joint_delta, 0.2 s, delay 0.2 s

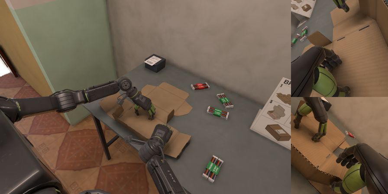R joints 50 50 -74 118 12 -55 65, 498 -129 66, 31 9 -95, 90 29 32, 46, tips 15 16 125, 21 76 126, 4 76 126, -12 77 122, -28 79 110. L joints 52 13 -45 61 65 -67 -44, 581 41 17, 2 0 -100, -36 93 -1, 57, tips 14 -10 124, 21 -82 125, 4 -83 125, -13 -83 122, -28 -85 110. Torso joints 399. Base. Camera 118 -364 759, 55 47 -70, 65 -76 0

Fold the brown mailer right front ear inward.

R601431466419692538345498t501503499i500499500r500500500l500500500 L485500502485505514480496t502497501i501501500m500501500r500500500l500501500 B500500500
